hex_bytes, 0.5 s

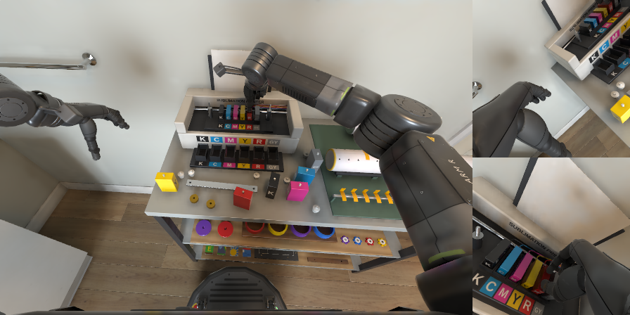R 48 408 563, -1 100 1, 6 -1 100, 4, tips 16 32 124, 16 60 125, 6 44 74, -10 40 66, -21 39 59. L -339 371 359, 0 100 1, -25 1 -97, 96, tips 15 12 123, 21 -106 124, 4 -106 125, -13 -107 122, -28 -104 102. Base. Head 0 50. Camera 564, 0 78 63, 100 0 0

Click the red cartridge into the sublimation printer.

7F07F68978017F37F7F487F18078007F28018048008008008008008008008008008098117F6800800800000800800800800800800800800800800800800800800800800800800800800
